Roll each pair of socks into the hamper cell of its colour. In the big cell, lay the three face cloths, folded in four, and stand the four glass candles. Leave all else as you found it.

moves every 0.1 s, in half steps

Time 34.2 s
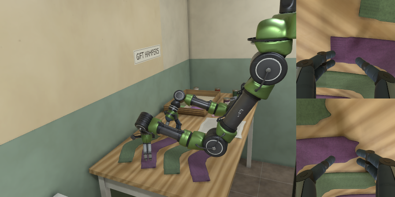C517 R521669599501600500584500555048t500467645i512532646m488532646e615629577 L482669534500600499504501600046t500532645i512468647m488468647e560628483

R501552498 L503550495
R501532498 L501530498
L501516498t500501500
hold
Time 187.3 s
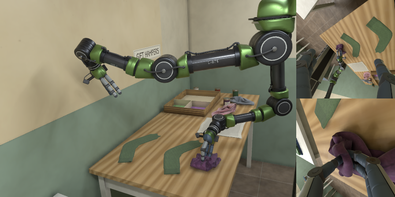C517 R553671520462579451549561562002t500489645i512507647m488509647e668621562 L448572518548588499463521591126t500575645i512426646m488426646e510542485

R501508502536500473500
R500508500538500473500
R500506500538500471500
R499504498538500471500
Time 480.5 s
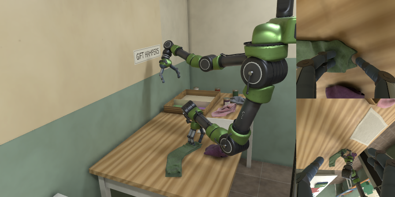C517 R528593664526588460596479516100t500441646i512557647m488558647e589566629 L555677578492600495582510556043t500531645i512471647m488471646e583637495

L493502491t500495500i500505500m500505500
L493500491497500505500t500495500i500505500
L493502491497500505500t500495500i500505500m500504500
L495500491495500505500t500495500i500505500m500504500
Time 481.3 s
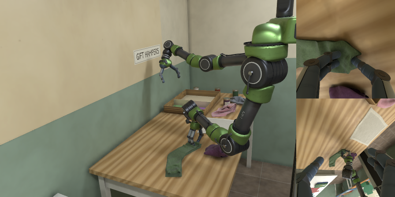C517 R528593664526588460596479516100t500441646i512557647m488558647e589566629 L552677576486599491581516556023t500521645i512482647m488480646e583637495

L493502491494500508500t500496500i500505500m500504500
L494502493493500510500t500496500i500505500m500504500
L496500493493500510500t500496501i500505500m500504501
L496500495494500508500t500497501i500505500m500504501
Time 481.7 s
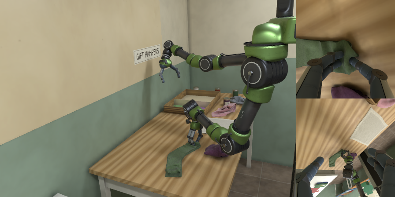C517 R528593664526588460596479516100t500441646i512557647m488558647e589566629 L551677575482598488581522555012t500516645i512488647m488485647e584637496

Lt500496501i500505500m500505500
Lt500495500i500505500m500506500
Lt500495500i500506500m500506500
Lt500495500i500506500m500506500
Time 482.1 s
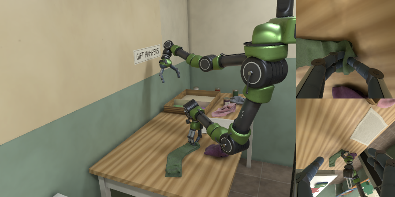C517 R528593664526588460596479516100t500441646i512557647m488558647e589566629 L551677575481597487580524555003t500511646i512492648m488490647e584637496

Lt500495500i500507499m500506499
Lt500494500i500508499m500507499
Lt500498499i500505498m500507499
Li500503498m500507499
Lt500490496i500509496m500507497
L501494498505500495500t500481491i500516493m500513493
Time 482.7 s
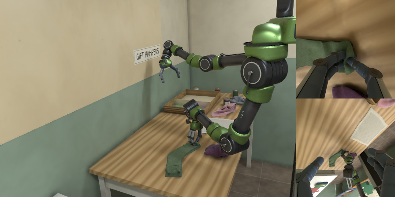C517 R528593664526588460596479516100t500441646i512557647m488558647e589566629 L551677575480597487580524555000t500510646i512494648m488494648e584637496

L501486498509500489500t500473486i500522489m500519489
L504474499517500479500t500473485i500523488m500521489
L504464499521500471500m500520489
L501460498524500466500
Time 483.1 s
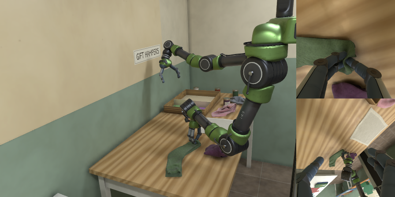C517 R528593664526588460596479516100t500441646i512557647m488558647e589566629 L552673575492600495582510556000t500508646i512495648m488494647e583637495

L499458496525500464500
L496466495527500461500
L492472492528500461500
L489476489528500459500
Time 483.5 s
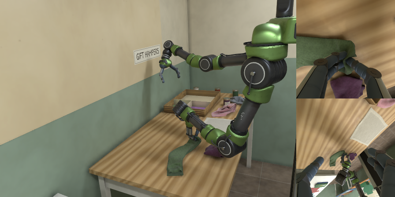C517 R528593664526588460596479516100t500441646i512557647m488558647e589566629 L551668575513599509582484556000t500508646i512495648m488495647e579637493

L486478487528500459500
L484480486527500461500
L481482485527500461500
L475486478525498464500
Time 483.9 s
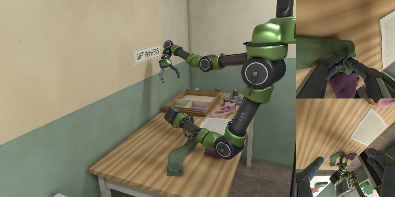C517 R528593664526588460596479516100t500441646i512557647m488558647e589566629 L549664574534591523575459551000t500508646i512495648m488495647e576637490

L468492474524498466500
L463496471522498469500
L463498471523500471500
L463502471522500473500
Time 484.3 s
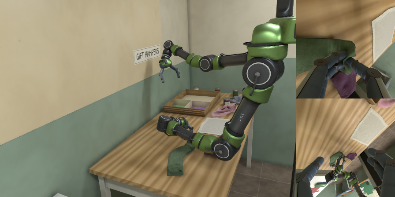C517 R528593664526588460596479516100t500441646i512557647m488558647e589566629 L544664570549580534566440546000t500508646i512495647m488495647e572637488

L465506472516500477500
L468514474510500485500
L471520477
L473526477
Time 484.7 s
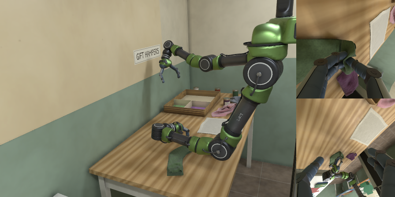C517 R528593664526588460596479516100t500441646i512557647m488558647e589566629 L539666566556573539560432542000t500508646i512495647m488495647e568636487

L476528480500498500500
L483530484493498510500
L493530491485498521500
L501526498482500526500
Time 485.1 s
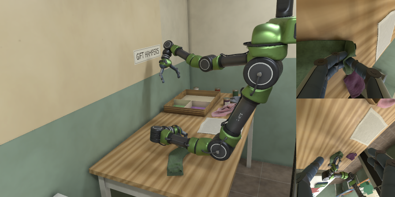C517 R528593664526588460596479516100t500441646i512557647m488558647e589566629 L536671564551578536564438545000t500508646i512495647m488495647e567636487

L504520501484500523500
L502512501488500518500
hold
hold
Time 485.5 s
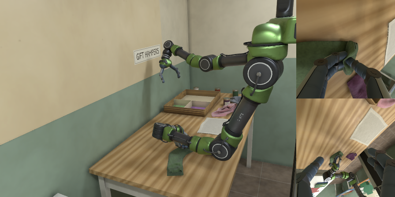C517 R528593664526588460596479516100t500441646i512557647m488558647e589566629 L536673565543585531569447549000t500508646i512495647m488495647e569636487

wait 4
L501498498
hold
hold
L501498498497500505500
L501498498493500510500
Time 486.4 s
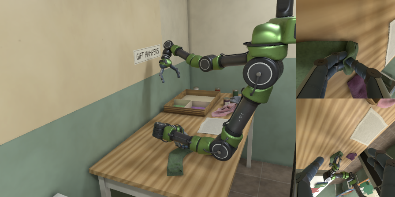C517 R528593664526588460596479516100t500441646i512557647m488558647e589566629 L536673565542586530570448549000t500508646i512495647m488495647e569636487

L504500499485500521500
L504500499480500526500
L504500501478500531500
L504500501476500534500
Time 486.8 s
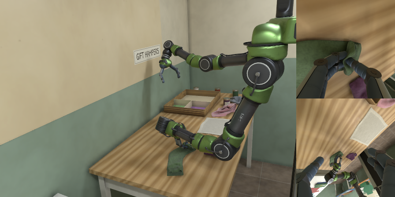C517 R528593664526588460596479516100t500441646i512557647m488558647e589566629 L536674564529593521576464554000t500508646i512495648m488495647e572637487

L504500501476500534500
L504500501476500534500
L502500501480500531500
L502500499484500523500
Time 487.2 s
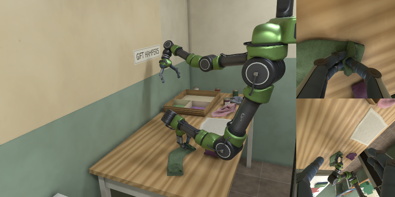C517 R528593664526588460596479516100t500441646i512557647m488558647e589566629 L536674565512599509581485557000t500508646i512495648m488495647e575637489

L501500498490500515500
L501500498
hold
hold
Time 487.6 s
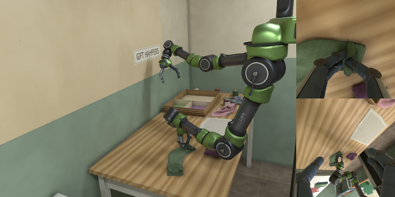C517 R528593664526588460596479516100t500441646i512557647m488558647e589566629 L536674565507600505582491557000t500508646i512495648m488495647e576637489

hold
Lt500475486i500521489
Lt500485491i500512493m500510493
Lt500504498i500494498m500494498
Lt500517500i500483499m500482500
Lt500520501i500480500m500480501
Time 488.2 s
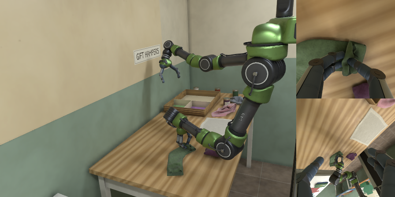C517 R528593664526588460596479516100t500441646i512557647m488558647e589566629 L536674565507600505582491557014t500517645i512486646m488485646e576638489

Lt500519501i500483501m500484501
Lt500508500i500492500m500493500
Lt500501500m500499500
Lt500498500
Li500502500m500503500
Lt500495499i500505499m500505499
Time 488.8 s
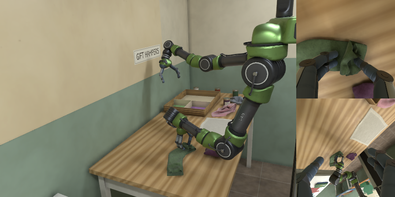C517 R528593664526588460596479516100t500441646i512557647m488558647e589566629 L536674565507600505582491557035t500527645i512475646m488475647e576638489

Lt500495499i500506499m500505499
hold
L499498496497500505500t500502501i500496501m500496501
L499498496493500510500i500495501m500496501
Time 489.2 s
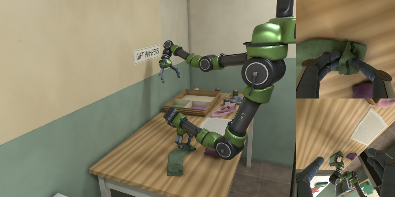C517 R528593664526588460596479516100t500441646i512557647m488558647e589566629 L536674565507600505582492557027t500523645i512479646m488479646e576638489

L498498494490500515500
L496498495488500518500m500498500
L496498495488500516500t500501500
L496496495490500515500
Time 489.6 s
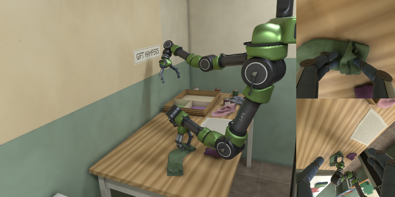C517 R528593664526588460596479516100t500441646i512557647m488558647e589566629 L535674564498600499582502557034t500526646i512475647m488475647e577638490

L496496495491498513500
L496496493491498513500
L496498493493500510500
L494498493493500510500
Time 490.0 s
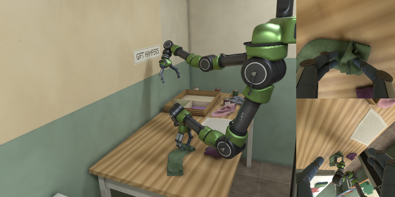C517 R528593664526588460596479516100t500441646i512557647m488558647e589566629 L534674563491599494581511558035t500527646i512475647m488475647e578638491

L496496495491500513500
L499494496488500516500
L501494498485500521500
L502494499485500521500
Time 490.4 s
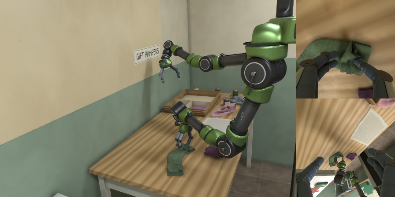C517 R528593664526588460596479516100t500441646i512557647m488558647e589566629 L534673563483598488580521557035t500527646i512475647m488475647e579637492

L502494499485500521500
L502494499487500520500
L501494498490500515500
L501496498t500499500
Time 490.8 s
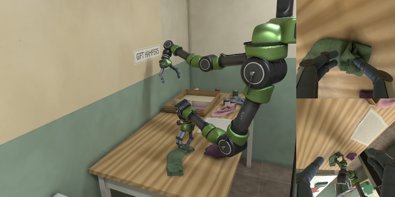C517 R528593664526588460596479516100t500441646i512557647m488558647e589566629 L534673563473594481577533555035t500526646i512475647m488475647e580637494

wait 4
Lt500501500
hold
hold
hold
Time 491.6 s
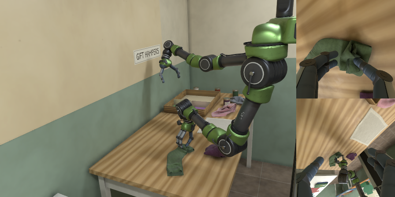C517 R528593664526588460596479516100t500441646i512557647m488558647e589566629 L534672563471594480576535554035t500526646i512475647m488475647e581637494

L499490496502496499500t500505500i500494500m500495500
L494482493501490498500t500510500i500489500m500490500
L484474486503484497500
L474470480505478495500i500494500
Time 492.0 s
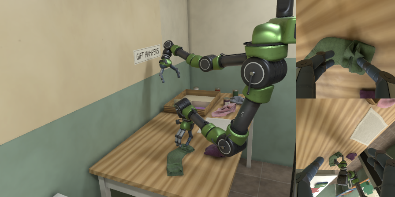C517 R528593664526588460596479516100t500441646i512557647m488558647e589566629 L532670562473594479574534559052t500535646i512466647m488466647e580637494

L473464478509476489500
L478460481514478484500
L493460491517486481500
L511464503519494480500
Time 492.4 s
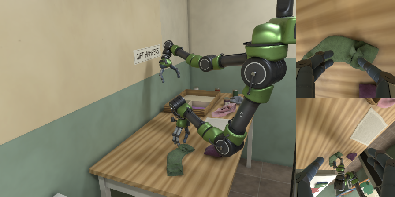C517 R528593664526588460596479516100t500441646i512557647m488558647e589566629 L530664560484597484569523568054t500536646i512465647m488465647e577637493

L527474515518502483500
L538486523515508486500
L543494527511512489500
L543498527509514489500
